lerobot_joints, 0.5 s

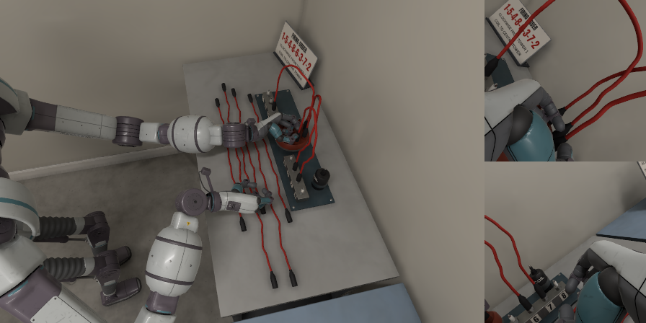R joints 49 49 -33 125 -5 -73 132, 757 -272 926, 77 37 -52, 46 -89 4, 9, tips 24 37 133, 26 79 135, 9 54 93. L joints 72 2 -42 74 -18 -43 134, 996 -143 931, 66 -71 -23, -71 -69 10, 10, tips 24 -37 133, 26 -81 135, 9 -53 91. Torso joints 417. Base. Camera 491 -655 1835, 24 47 -85, 89 -46 0
{"right_j1.pos": 48.8, "right_j2.pos": 49.2, "right_j3.pos": -32.8, "right_j4.pos": 124.7, "right_j5.pos": -5.2, "right_j6.pos": -72.8, "right_j7.pos": 132.0, "right_grip.pos": 7, "right_thumb_x.pos": 23.8, "right_thumb_y.pos": 37.4, "right_thumb_z.pos": 133.0, "right_index_x.pos": 26.2, "right_index_y.pos": 79.1, "right_index_z.pos": 135.3, "right_middle_x.pos": 8.8, "right_middle_y.pos": 54.3, "right_middle_z.pos": 92.7, "left_j1.pos": 71.8, "left_j2.pos": 2.3, "left_j3.pos": -41.7, "left_j4.pos": 74.2, "left_j5.pos": -18.1, "left_j6.pos": -43.4, "left_j7.pos": 133.9, "left_grip.pos": 8, "left_thumb_x.pos": 24.3, "left_thumb_y.pos": -36.8, "left_thumb_z.pos": 132.9, "left_index_x.pos": 25.8, "left_index_y.pos": -80.7, "left_index_z.pos": 135.2, "left_middle_x.pos": 8.9, "left_middle_y.pos": -52.9, "left_middle_z.pos": 91.4, "t1.pos": 416.6, "forward.pos": 0.0, "left.pos": 0.0, "turn_left.pos": 0.0}

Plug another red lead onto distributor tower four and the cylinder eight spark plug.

{"right_j1.pos": 57.3, "right_j2.pos": 55.9, "right_j3.pos": -38.3, "right_j4.pos": 126.6, "right_j5.pos": 10.9, "right_j6.pos": -80.0, "right_j7.pos": 109.9, "right_grip.pos": 8, "right_thumb_x.pos": 23.9, "right_thumb_y.pos": 37.3, "right_thumb_z.pos": 133.0, "right_index_x.pos": 25.4, "right_index_y.pos": 78.9, "right_index_z.pos": 135.7, "right_middle_x.pos": 8.8, "right_middle_y.pos": 54.3, "right_middle_z.pos": 92.6, "left_j1.pos": 68.7, "left_j2.pos": 13.7, "left_j3.pos": -41.3, "left_j4.pos": 88.7, "left_j5.pos": -2.7, "left_j6.pos": -46.1, "left_j7.pos": 118.7, "left_grip.pos": 8, "left_thumb_x.pos": 24.3, "left_thumb_y.pos": -36.9, "left_thumb_z.pos": 133.2, "left_index_x.pos": 25.7, "left_index_y.pos": -79.7, "left_index_z.pos": 135.0, "left_middle_x.pos": 8.2, "left_middle_y.pos": -54.1, "left_middle_z.pos": 93.7, "t1.pos": 416.9, "forward.pos": 0.1, "left.pos": 0.2, "turn_left.pos": 0.0}
